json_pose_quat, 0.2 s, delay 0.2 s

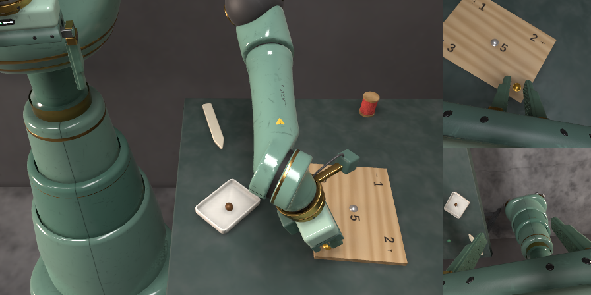R 282 47 287, 0 0 -100, 0 -100 0, 110. L 428 462 43, -8 50 -86, 100 9 -4, 23. Camera 824 217 671, -70 11 -71, 16 99 0
{"right": {"position": [0.282, 0.047, 0.287], "rotation": [0.000, 1.000, 0.001, -0.001], "gripper": 0.110}, "left": {"position": [0.428, 0.462, 0.043], "rotation": [0.206, -0.655, -0.708, -0.164], "gripper": 0.023}}

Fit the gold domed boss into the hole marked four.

{"left": {"position": [0.408, 0.441, 0.089], "rotation": [0.207, -0.655, -0.708, -0.164]}}
